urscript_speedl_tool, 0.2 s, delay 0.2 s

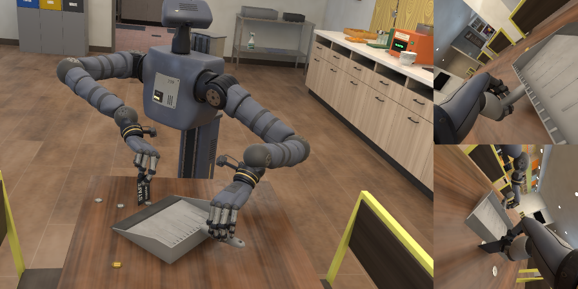R -146 594 1071, -1 84 -53, 76 -34 -56, 0, tips 15 39 124, 24 47 125, 7 51 125, -10 43 56, -22 42 51. L 74 607 867, -2 95 -33, 63 26 73, 19, tips 15 -28 124, 22 -61 125, 3 -61 126, -13 -62 121, -27 -58 109. Camera 661, 4 39 92, 99 -11 0

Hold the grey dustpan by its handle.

speedl(in_tool([0.000, 0.000, 0.000, 0.00, 0.00, 0.00]), a=5) # right
rq_move(255) # right
set_thumb([0.000, 0.000, 0.000]) # right
set_index([0.000, 0.000, 0.000]) # right
set_middle([0.000, 0.000, 0.000]) # right
set_ring([0.000, 0.000, 0.000]) # right
set_little([0.000, 0.000, 0.000]) # right
speedl(in_tool([-0.003, 0.006, 0.011, 0.01, 0.16, -0.05]), a=5) # left
rq_move(245) # left
set_thumb([0.000, 0.000, 0.000]) # left
set_index([0.000, 0.000, 0.000]) # left
set_middle([0.000, 0.000, 0.000]) # left
set_ring([0.000, 0.000, 0.000]) # left
set_little([0.000, 0.000, 0.000]) # left
